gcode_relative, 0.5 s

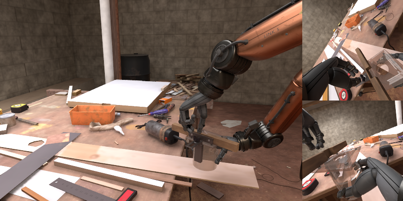R 534 91 817, 51 79 -34, 84 -54 1, 70, tips 11 -2 104, 17 81 105, 3 81 105, -11 80 102. L 567 147 925, -13 3 -99, -97 21 13, 11, tips 13 -28 105, 20 -51 106, 6 -51 106, -9 -34 55. Camera 531 717 1175, 26 -92 -28, -96 -27 -1

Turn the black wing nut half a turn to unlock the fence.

T1 G91 G1 X0.0 Y0.0 Z0.0 A0.0 B0.0 C0.0 S55.7
T1 M100 (thumb) 1.8 0.1 0.9
T1 M100 (ring) 0.7 0.8 1.0
T2 G91 G1 X-6.0 Y-1.2 Z0.8 A-0.1 B0.1 C25.0 S11.0
T2 M100 (index) 0.0 -0.9 0.0
